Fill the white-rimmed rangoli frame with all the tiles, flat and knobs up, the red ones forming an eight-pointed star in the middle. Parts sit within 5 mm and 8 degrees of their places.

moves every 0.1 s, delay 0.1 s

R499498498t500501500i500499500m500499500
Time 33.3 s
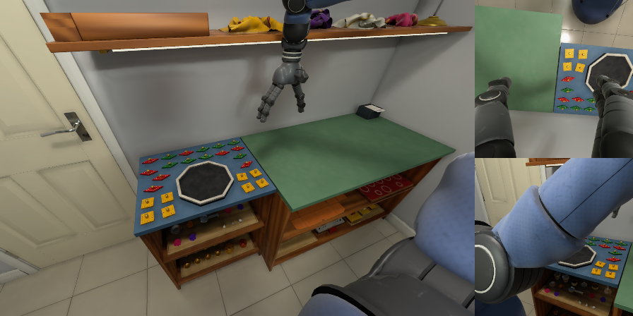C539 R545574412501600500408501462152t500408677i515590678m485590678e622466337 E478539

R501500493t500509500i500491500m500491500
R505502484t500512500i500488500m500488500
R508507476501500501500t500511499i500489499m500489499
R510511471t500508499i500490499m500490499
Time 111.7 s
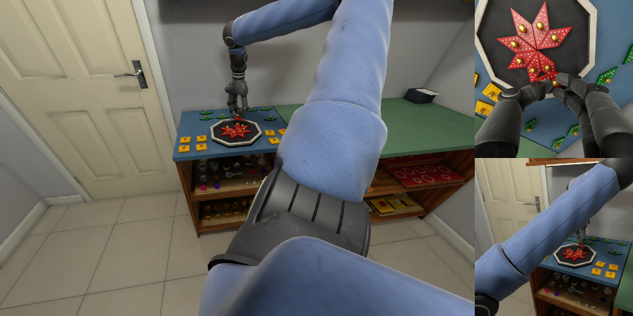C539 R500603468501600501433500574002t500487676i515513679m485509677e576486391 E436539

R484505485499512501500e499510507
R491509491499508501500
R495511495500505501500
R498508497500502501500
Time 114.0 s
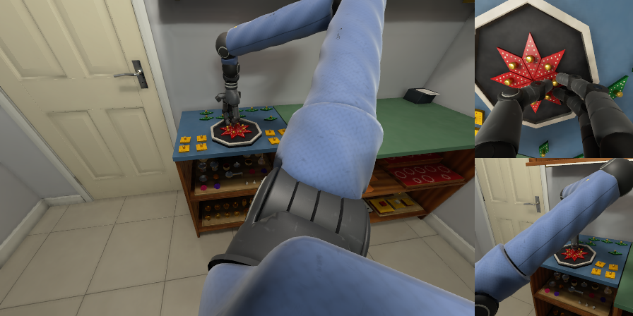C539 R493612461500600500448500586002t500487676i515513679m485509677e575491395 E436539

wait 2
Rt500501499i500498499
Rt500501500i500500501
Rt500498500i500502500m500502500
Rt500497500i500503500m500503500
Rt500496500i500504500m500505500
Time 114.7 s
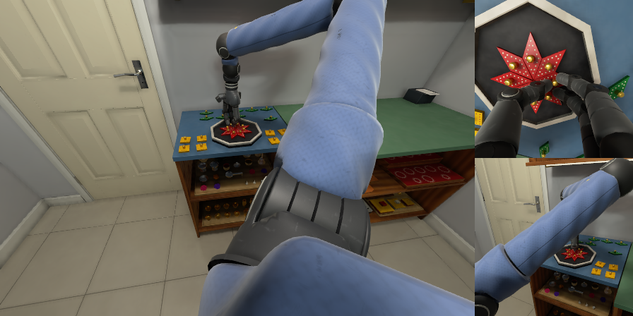C539 R493612461500600500448500586003t500486677i515513679m485509677e576492395 E436539

Ri500504500
Ri500504500
Rt500498500
Ri500501500
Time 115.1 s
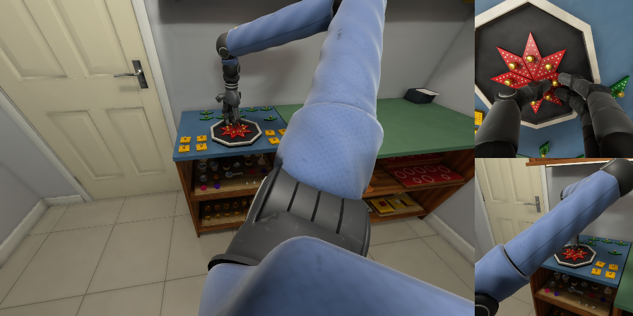C539 R493612461500600500448500586011t500482676i515518678m485514677e576492395 E436539

R501497499
R501493499t500496500i500502500m500505500
R500489498t500497500i500501500m500505501
R498486497500498500500t500498500
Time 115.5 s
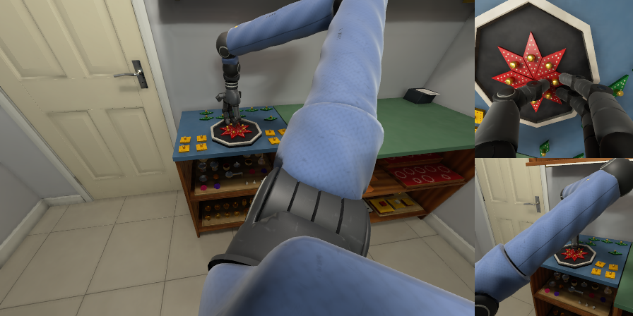C539 R494611461500600500448500586016t500479676i515519678m485516677e576491394 E436539

R495485495500495500500
R490486490500490500500m500501500
R483490484500486500500m500501500e489491500
R475494478500483500500
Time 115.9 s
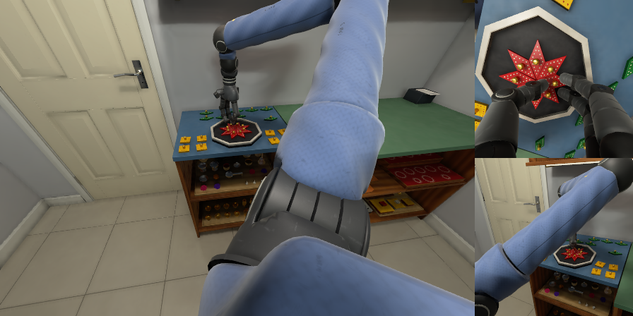C539 R490606458500600500440500580018t500478676i515520678m485519678e575488393 E436539

R466497471500481500500
R461499467500481500500
R458499465500481500500
R457498463500481501500e474493505
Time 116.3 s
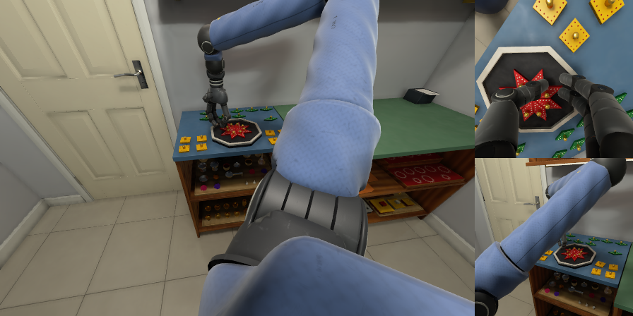C539 R476605446501600500421500561019t500478676i515520678m485519678e568484394 E436539

R457498463500481501500
R457498463500481501500
R456498463499480501500
R458499465499480501500
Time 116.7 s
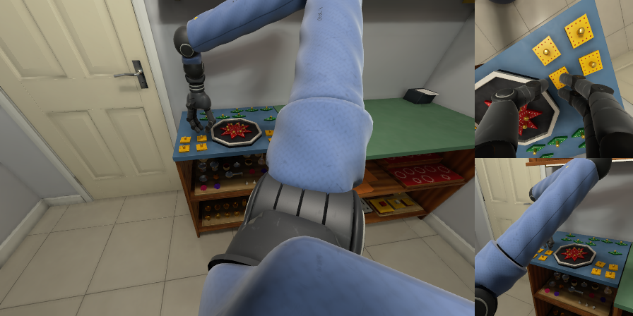C539 R458605431501600501407500536019t500478676i515520678m485519678e556479395 E436539

R461501467499481501500
R468505473500482501500
R477509480500484501500
R486510487499487501500
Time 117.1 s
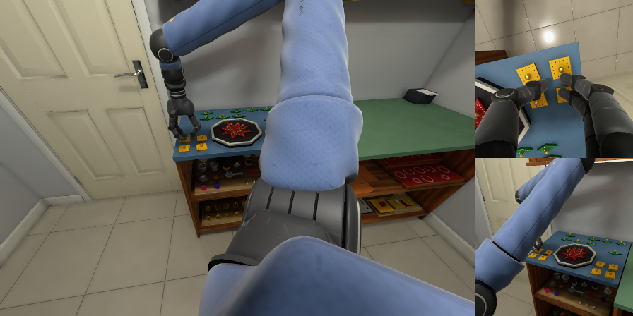C539 R443607419501600501400501509019t500478676i515520678m485519678e541475395 E436539

R493506493499492501500
R497503496500496501500
hold
hold
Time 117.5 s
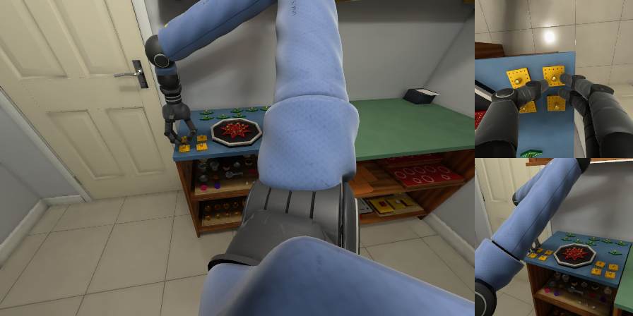C539 R440610416500600500400500498019t500478676i515520678m485519678e537475396 E436539

hold
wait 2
R501503500
R502508500t500504500i500495500m500496500e498505504
R502510500t500505500i500494500m500495500e497506504
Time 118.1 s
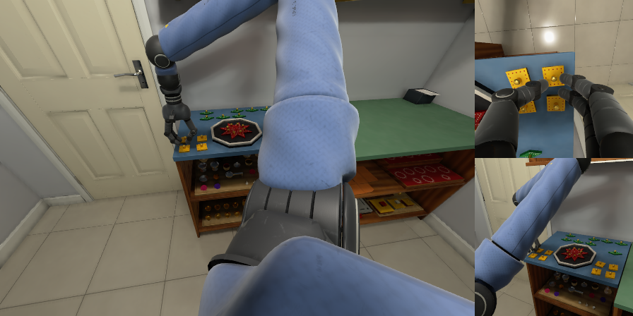C539 R440611417500600500400500499019t500478676i515520678m485519678e537475397 E436539

R501507499i500494500m500495500e498506504
R501504499t500505500i500494499m500495500e499505504
R500501499t500505500i500494499m500495500
R500501498t500505500i500499500m500495500
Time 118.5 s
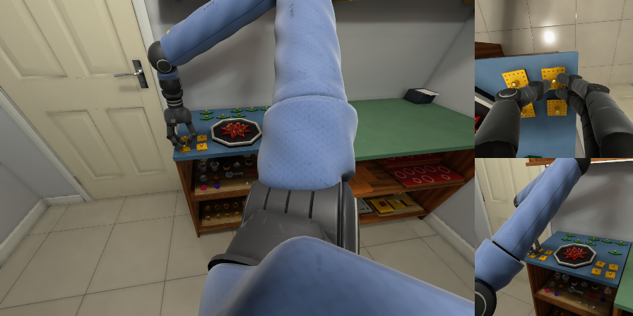C539 R440615417500600500400500499007t500484676i515513678m485514678e536476397 E436539

R500501498t500499500m500495500
R501502499t500502499i500497499m500499499
R501502499t500503499i500495498m500499499
hold
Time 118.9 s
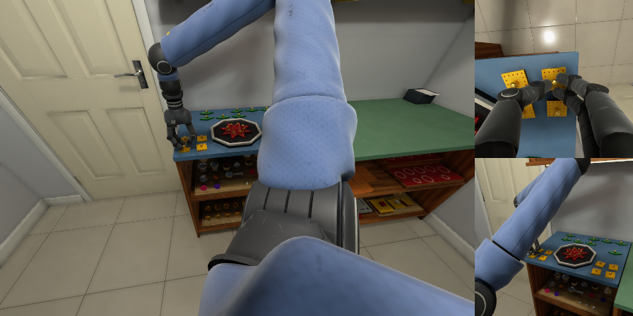C539 R440615417500600500400500499003t500485677i515513678m485509677e536477398 E436539

hold
R501495499
R501488499
R503479501500497500500
R506473503500493500500
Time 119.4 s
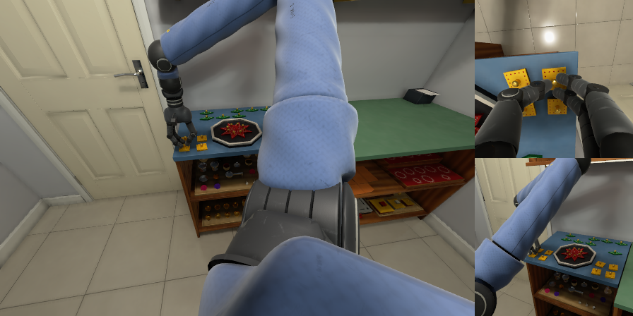C539 R440613417500600500400500498003t500486677i515513678m485509677e537476397 E436539

R512475509500489500500
R518481515500486500500
R526487521500484500500
R531492525501483500500
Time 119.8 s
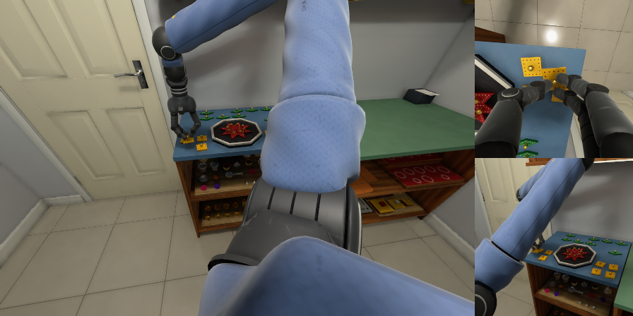C539 R446604422500600499402500481003t500486677i515513678m485509677e543472394 E436539

R535495528501483500500e519498494
R536497530501483499500
R537498530501483499500
R537498529501483499500
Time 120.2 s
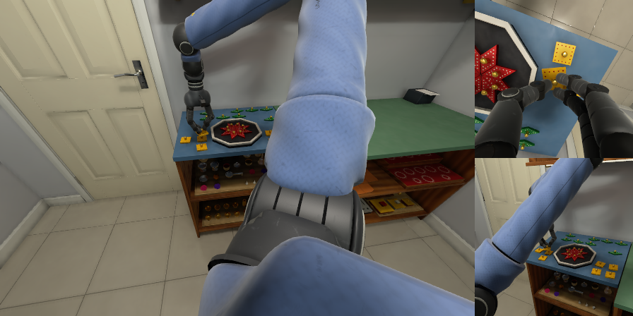C539 R460603434500600500410500457003t500486677i515513678m485509677e552471390 E436539

R534498527501483500500
R530498525501483500500
R523501519501484499500
R516505512501487499500
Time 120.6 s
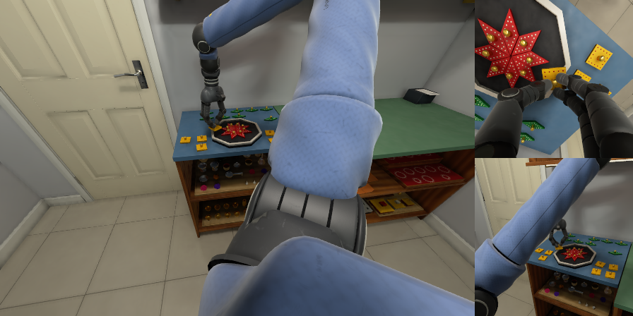C539 R474603446499600499423499436003t500486677i515513678m485509677e559471388 E436539

R509509506501491499500e495502503
R505511503500495500500
R503508500500498500500
R501505499
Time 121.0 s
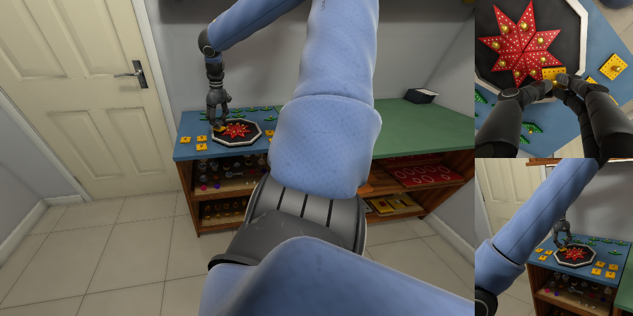C539 R478607449500600499431499427003t500486677i515513678m485509677e558470388 E436539

R500501498501500500500
hold
hold
R500499499
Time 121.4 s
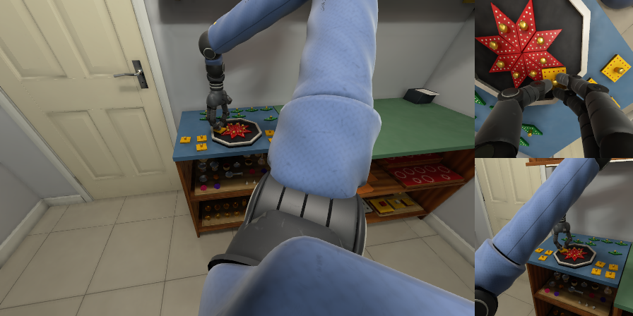C539 R477609449500600500432500427003t500486677i515513678m485509677e558471389 E436539

hold
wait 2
R501498499
R501499499
R501502499
